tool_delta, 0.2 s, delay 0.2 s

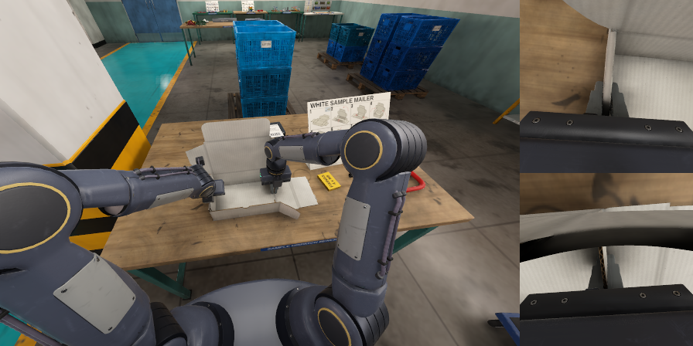R 58 577 442, 0 100 1, 98 0 17, 3. L -185 548 405, -8 88 47, 99 0 17, 10. Base. Camera 592, 0 73 68, 100 0 0

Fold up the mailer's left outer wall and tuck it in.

R503499497500499500515 L489502529504500499499 B500500500
